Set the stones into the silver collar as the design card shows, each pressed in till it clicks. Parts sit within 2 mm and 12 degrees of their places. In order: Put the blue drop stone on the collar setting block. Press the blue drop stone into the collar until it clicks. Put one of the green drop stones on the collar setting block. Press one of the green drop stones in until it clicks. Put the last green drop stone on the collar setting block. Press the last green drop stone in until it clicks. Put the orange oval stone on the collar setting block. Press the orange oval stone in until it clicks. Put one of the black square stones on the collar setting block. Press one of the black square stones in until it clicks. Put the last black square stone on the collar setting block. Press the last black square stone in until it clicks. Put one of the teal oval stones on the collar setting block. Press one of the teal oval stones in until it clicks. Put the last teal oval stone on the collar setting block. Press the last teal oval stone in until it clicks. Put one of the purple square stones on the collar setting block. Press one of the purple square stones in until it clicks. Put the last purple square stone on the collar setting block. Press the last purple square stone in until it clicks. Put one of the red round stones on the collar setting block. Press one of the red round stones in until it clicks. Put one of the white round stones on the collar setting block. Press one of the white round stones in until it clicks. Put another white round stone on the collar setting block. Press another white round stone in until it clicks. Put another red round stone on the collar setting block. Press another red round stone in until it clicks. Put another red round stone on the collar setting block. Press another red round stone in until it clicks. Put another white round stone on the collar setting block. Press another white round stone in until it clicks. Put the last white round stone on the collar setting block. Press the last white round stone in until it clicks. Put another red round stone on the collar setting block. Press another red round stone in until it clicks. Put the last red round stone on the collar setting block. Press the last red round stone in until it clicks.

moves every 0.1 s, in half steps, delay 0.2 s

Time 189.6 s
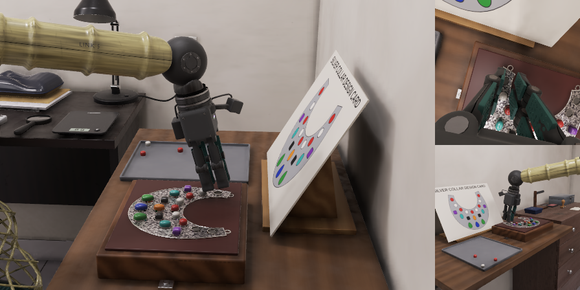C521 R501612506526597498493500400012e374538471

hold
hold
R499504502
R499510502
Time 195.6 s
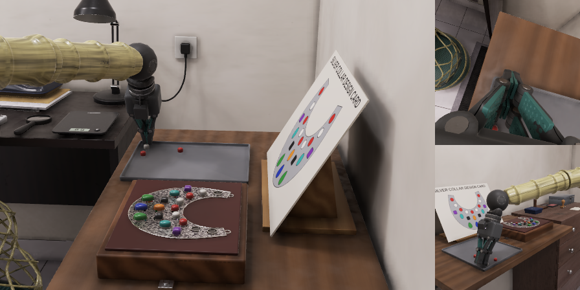C521 R459625607503591542600500493000e395552483

R504496498494544501500e491460508
R506500499493554502500
R507500498493558502500
R506500495493560502500e493436530
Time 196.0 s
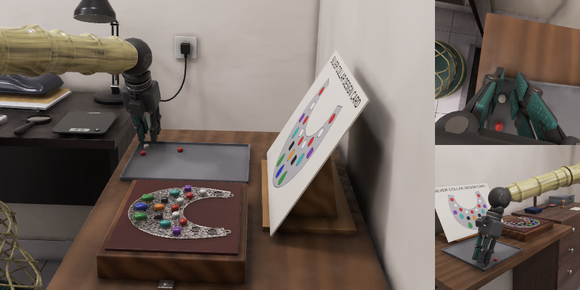C521 R460623606513592537594500467021e393544484

R506498492493562502500e496442532
R506498492493562502500e500444537
R506498492494560505500e502444541
R503500492495560506500e505450544
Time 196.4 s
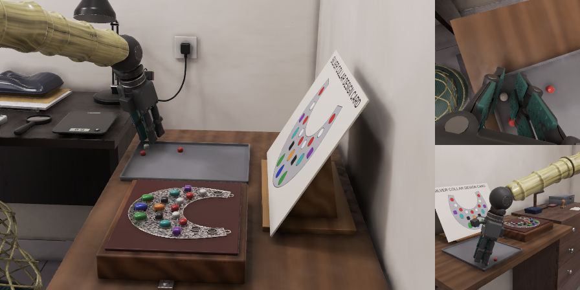C521 R461623605525594525570500429021e393531491

R504500491495560506500e505454544
R503500490496560505500e505458546
R503500490496560505500e505462544
R501498488498560506500e506466542
